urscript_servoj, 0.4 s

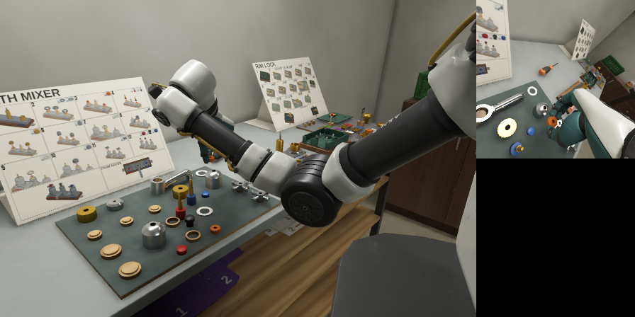R joints 35 16 83 -24 -108 70, 504 -448 120, 0 0 -100, 4 -100 0, 18, tips 16 29 124, 24 63 125, 7 62 125, -10 41 62, -21 40 56. Torso joints 352. Base. Camera 165 221 434, 34 -85 -39, -93 -37 2
servoj([0.6146, 0.2869, 1.4452, -0.4156, -1.8841, 1.2262])
rq_move(208)
set_thumb([0.016, 0.029, 0.124])
set_index([0.024, 0.063, 0.125])
set_middle([0.007, 0.062, 0.125])
set_ring([-0.010, 0.041, 0.062])
set_little([-0.021, 0.040, 0.056])
set_torso([0.352])
set_base([0.000, 0.000, 0.0000])

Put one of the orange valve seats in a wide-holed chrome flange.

servoj([0.5426, 0.5599, 1.4772, -0.1506, -1.8814, 1.2679])
rq_move(217)
set_thumb([0.015, 0.032, 0.123])
set_index([0.024, 0.062, 0.125])
set_middle([0.006, 0.060, 0.124])
set_little([-0.021, 0.039, 0.056])
set_base([0.000, 0.000, 0.0001])
